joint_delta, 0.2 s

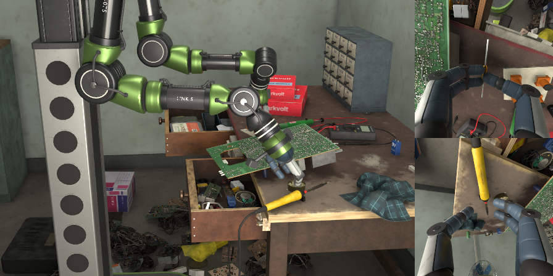R joints 10 -19 108 -14 -49 -110, 454 -248 83, 38 35 -86, -48 87 14, 35, tips 0 -27 145, 12 25 146, -12 25 146. L joints -7 -2 91 -29 -100 -72, 439 207 48, 4 -15 -99, -23 96 -16, 0, tips 0 7 128, 12 -8 131, -12 -8 131. Torso joints 714. Base. Camera 198 -1480 637, 4 94 -34, 100 -4 -1

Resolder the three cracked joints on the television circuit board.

R560502573459430537499t500501500i500500500m500500500 L500502468501528514501t500497498i500504498m500504497 B500500500
